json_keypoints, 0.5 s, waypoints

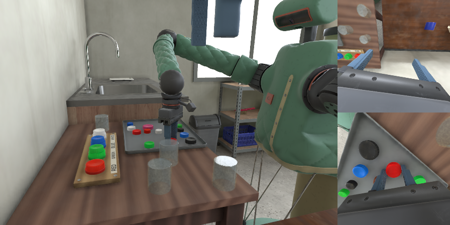R 563 48 20, 0 0 -100, 50 87 0, 41. L 559 522 334, 0 0 -100, 0 100 0, 110. Camera 622 776 301, -7 -97 -24, -100 6 1
{"right": {"points": [563.6, 48.5, 140.0, 547.9, 21.7, 20.1, 578.4, 74.7, 19.8]}, "left": {"points": [558.8, 522.1, 453.9, 558.6, 587.0, 333.8, 558.6, 457.0, 334.0]}}

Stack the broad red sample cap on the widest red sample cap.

{"right": {"points": [582.2, 65.9, 169.9, 568.1, 41.8, 50.0, 595.6, 89.6, 49.9]}, "left": {"points": [558.6, 522.0, 454.2, 558.4, 586.8, 334.1, 558.3, 456.8, 334.3]}}
